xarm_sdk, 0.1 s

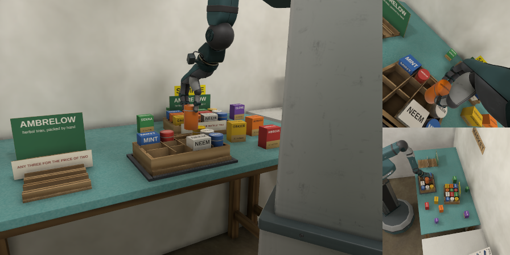R 278 464 168, -4 2 -100, 51 86 0, 41, tips 15 17 124, 22 72 126, 4 73 125. Base. Camera -488 62 322, 86 45 -25, 46 -89 0
arm.set_servo_cartesian([277.7, 464.2, 168.2, -179.8, -2.6, 149.5])
arm.set_gripper_position(360)
arm.move_thumb(14.6, 17.2, 124.1)
arm.move_index(21.6, 72.5, 125.8)
arm.move_middle(3.8, 73.2, 125.5)
base.move(0.0, 0.0, 0.0)

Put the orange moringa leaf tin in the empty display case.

arm.set_servo_cartesian([277.7, 464.3, 168.3, -179.8, -2.5, 149.5])
arm.set_gripper_position(226)
arm.move_thumb(14.8, 23.3, 123.3)
arm.move_index(21.2, 67.7, 124.4)
arm.move_middle(3.9, 70.1, 124.3)
base.move(-55.9, 0.7, -1.5)
